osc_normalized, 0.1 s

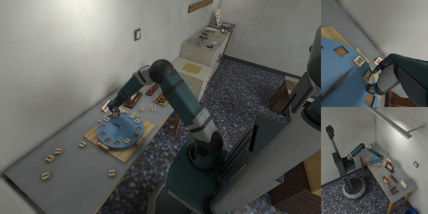R 677 -60 70, -5 -11 -99, 100 5 -6, 24, tips 15 20 124, 15 74 125, 6 44 72. Base. Camera 70 435 847, 34 -65 -68, -84 -54 9

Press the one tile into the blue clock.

[-0.031, -0.001, -0.001, 0.004, 0.040, -0.008, 0.50, 0.000, 0.000, 0.000, 0.000, 0.000, 0.000, 0.000, -0.001, 0.009, 0.000, 0.000, 0.000]
